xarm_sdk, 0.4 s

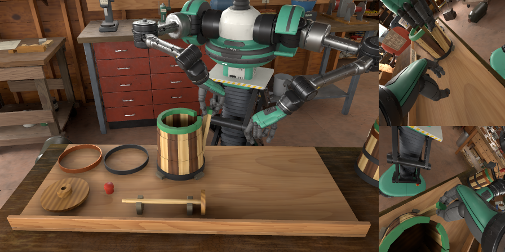R 440 33 971, 10 -7 -99, -79 60 -12, 9, tips 15 36 125, 21 61 127, 3 59 128, -10 40 66, -22 39 60. L 419 219 894, 0 0 -100, -42 91 0, 40, tips 15 -19 125, 23 -74 125, 7 -74 125, -10 -40 66, -21 -38 59. Base. Camera 1251 368 1440, -76 -39 -52, -45 90 -1
right.set_servo_cartesian([439.6, 32.5, 970.5, -173.0, 0.3, -126.9])
right.set_gripper_position(78)
right.move_thumb(15.0, 36.1, 124.7)
right.move_index(21.4, 60.6, 126.6)
right.move_middle(3.2, 59.2, 127.6)
right.move_ring(-9.9, 40.2, 65.8)
right.move_little(-21.6, 39.1, 59.9)
left.set_servo_cartesian([418.6, 219.2, 894.5, -179.8, -0.1, -155.2])
left.set_gripper_position(358)
left.move_thumb(14.9, -18.8, 124.6)
left.move_index(23.3, -74.4, 125.4)
left.move_middle(6.6, -74.2, 125.3)
left.move_ring(-10.0, -40.0, 66.0)
left.move_little(-21.5, -38.5, 59.0)
base.move(0.0, 0.0, 0.0)

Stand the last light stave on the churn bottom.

right.set_servo_cartesian([471.9, 5.9, 962.0, -185.2, 0.7, -127.1])
right.set_gripper_position(0)
right.move_thumb(15.1, 49.9, 120.1)
right.move_index(21.0, 54.1, 124.8)
right.move_middle(3.8, 52.4, 124.9)
right.move_ring(-9.4, 40.2, 65.8)
right.move_little(-21.4, 39.1, 60.0)
left.set_servo_cartesian([419.0, 219.0, 894.7, -179.8, -0.1, -155.1])
left.set_gripper_position(362)
left.move_thumb(15.1, -18.9, 124.6)
left.move_ring(-10.1, -39.9, 66.0)
left.move_little(-21.2, -38.6, 58.9)
base.move(0.0, -0.1, 0.0)
